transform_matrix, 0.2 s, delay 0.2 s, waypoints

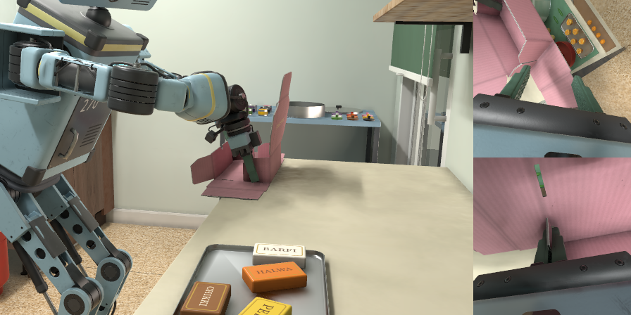R 592 -105 837, 34 1 -94, -1 100 1, 2. L 475 198 888, 46 -52 -72, -35 63 -69, 70. Base. Camera 799 -1396 1168, -19 96 -21, 98 20 2
right matrix: -0.941 -0.014 0.339 0.592 -0.011 1.000 0.010 -0.105 -0.339 0.006 -0.941 0.837; gripper: 0.002
left matrix: -0.816 -0.351 0.459 0.475 -0.568 0.634 -0.525 0.198 -0.107 -0.689 -0.717 0.888; gripper: 0.070
base: 0.000 0.000 0.000

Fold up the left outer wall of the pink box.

right matrix: -0.948 -0.013 0.317 0.583 -0.011 1.000 0.009 -0.104 -0.317 0.005 -0.949 0.821; gripper: 0.000
left matrix: -0.813 -0.353 0.463 0.440 -0.573 0.631 -0.523 0.221 -0.108 -0.690 -0.716 0.808
